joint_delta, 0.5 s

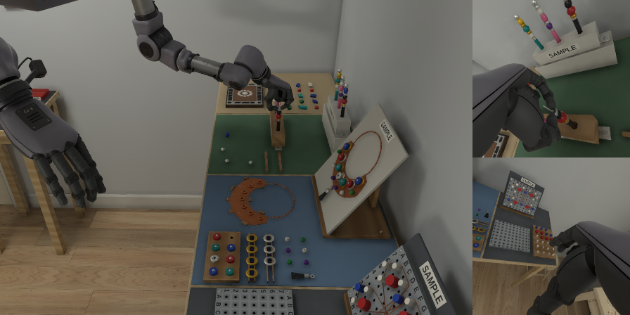R joints -17 71 133 38 -62 46, 430 -399 373, 0 0 -100, 100 0 0, 96, tips 15 -12 123, 26 105 124, 5 106 125, -16 106 122, -40 102 103. L joints -3 11 88 -25 -67 69, 428 435 121, 2 2 -100, -50 -87 -3, 2, tips 15 -33 108, 22 -56 110, 5 -44 66, -12 -41 59, -27 -39 54. Torso joints 783. Base. Camera 942 -742 777, -42 72 -55, 87 49 -1

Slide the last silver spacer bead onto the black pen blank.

L500500499500500500509t500507500i501492500m500500502r500500501l500500501
